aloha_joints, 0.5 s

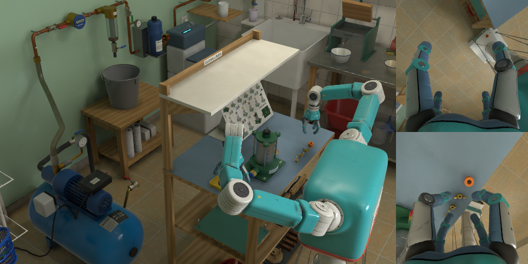R joints 63 115 -80 102 -71 69 22, 314 -608 122, 0 1 -100, -92 40 0, 52, tips 0 -32 123, 32 0 123, 0 33 123, -33 0 123. L joints 105 59 -67 102 -66 102 -20, 416 179 312, 0 0 -100, 0 -100 0, 126, tips 0 73 123, 73 0 123, 0 -73 123, -73 0 123. Torso joints 397. Base. Camera -156 1532 1486, 39 -74 -55, -88 -47 0
[1.835, 1.029, -1.177, 1.781, -1.146, 1.775, -0.356, 1.00, 0.000, 0.073, 0.123, 0.073, 0.000, 0.123, 0.000, -0.073, 0.123, -0.073, 0.000, 0.123, 1.094, 2.011, -1.397, 1.778, -1.245, 1.213, 0.380, 0.41, 0.000, -0.032, 0.123, 0.032, 0.000, 0.123, 0.000, 0.033, 0.123, -0.033, 0.000, 0.123, 0.397, 0.000, 0.000, 0.000]

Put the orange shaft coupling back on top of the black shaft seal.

[1.835, 1.029, -1.177, 1.782, -1.146, 1.775, -0.356, 1.00, 0.000, 0.073, 0.123, 0.073, 0.000, 0.123, 0.000, -0.073, 0.123, -0.073, 0.000, 0.123, 0.980, 1.954, -1.498, 1.705, -1.239, 1.015, 0.291, 0.41, 0.000, -0.032, 0.123, 0.033, 0.000, 0.123, 0.000, 0.033, 0.123, -0.032, 0.000, 0.123, 0.397, 0.000, 0.000, 0.000]
